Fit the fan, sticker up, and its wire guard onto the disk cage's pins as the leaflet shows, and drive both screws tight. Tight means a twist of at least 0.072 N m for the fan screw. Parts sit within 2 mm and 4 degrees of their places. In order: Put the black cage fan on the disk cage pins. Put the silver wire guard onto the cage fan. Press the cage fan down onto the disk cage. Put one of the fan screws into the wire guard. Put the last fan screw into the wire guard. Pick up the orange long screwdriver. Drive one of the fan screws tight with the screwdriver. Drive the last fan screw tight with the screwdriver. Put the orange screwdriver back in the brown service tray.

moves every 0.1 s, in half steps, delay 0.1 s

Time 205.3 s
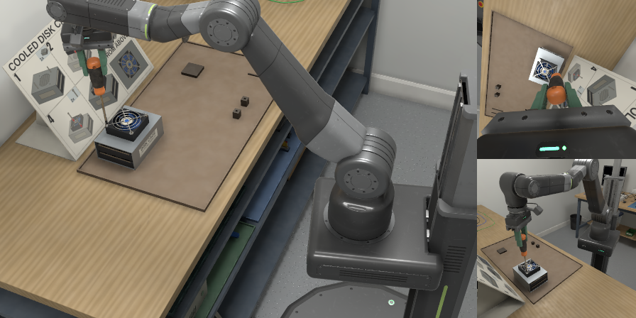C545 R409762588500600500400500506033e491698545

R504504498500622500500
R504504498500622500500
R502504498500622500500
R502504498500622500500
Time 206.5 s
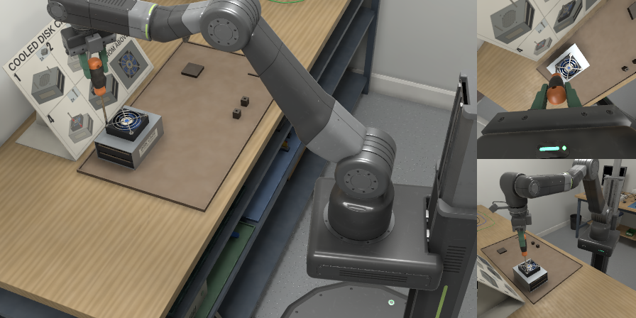C545 R409762587500600500596500529033e491697545

R502504498500622500500
R502504498500622500500
R500504498500616500500
R500504498500590500500
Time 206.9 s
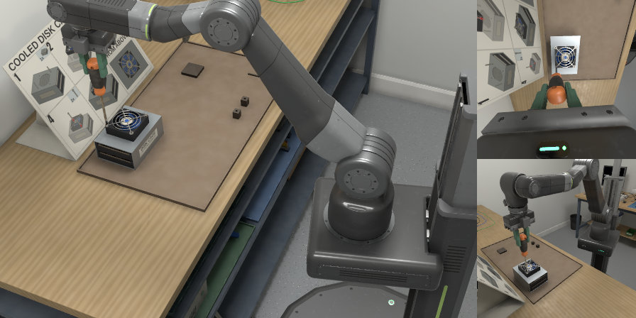C545 R409762587500600500589500454033e491697545

R502504498500558500500
R502504498500530500500
hold
hold
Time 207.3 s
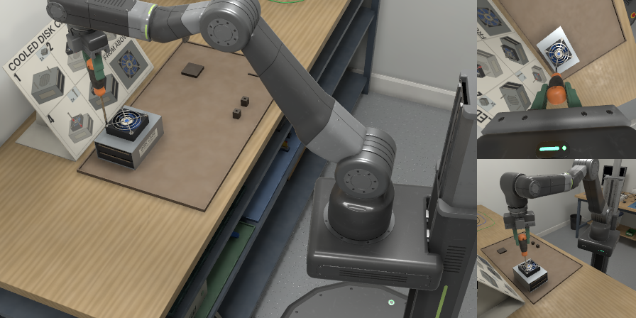C545 R409762587500600500557500418033e491698545

hold
R502498498
R502492498500498500500
R504488498500484500500
R504488500500464502500
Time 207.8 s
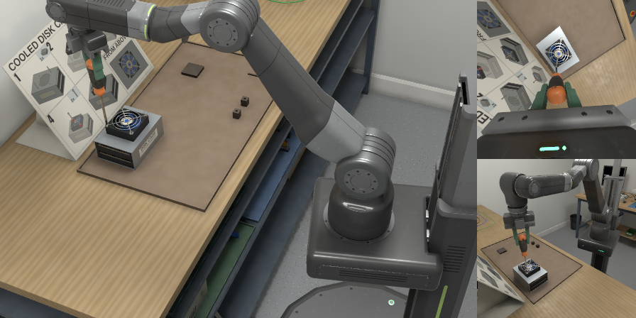C545 R409761587500600500558500418033e491698545

R504492500500432502500
R504496498500404500500
R502498498500392500500
R502498500500390500500
